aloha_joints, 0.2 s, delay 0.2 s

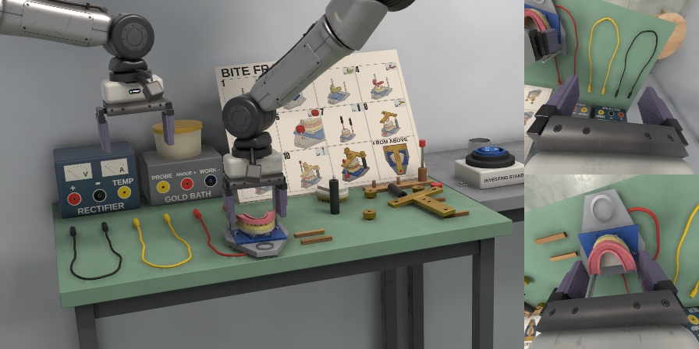R joints -40 -5 -34 80 -32 -51 51, -30 0 906, -1 0 -100, 9 100 0, 79. L joints -24 47 -70 125 -9 -74 79, -7 190 1054, 0 0 -100, 0 100 0, 94. Torso joints 745. Base. Camera -1326 369 1337, 93 -27 -26, -30 -95 -6
[-0.416, 0.824, -1.218, 2.178, -0.154, -1.289, 1.374, 1.00, -0.703, -0.089, -0.595, 1.390, -0.557, -0.898, 0.895, 0.84, 0.745, 0.000, 0.000, 0.000]

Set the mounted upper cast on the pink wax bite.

[-0.416, 0.823, -1.218, 2.176, -0.154, -1.288, 1.374, 1.00, -0.780, -0.062, -0.626, 1.579, -0.552, -1.006, 0.853, 0.84, 0.746, 0.000, 0.000, 0.000]
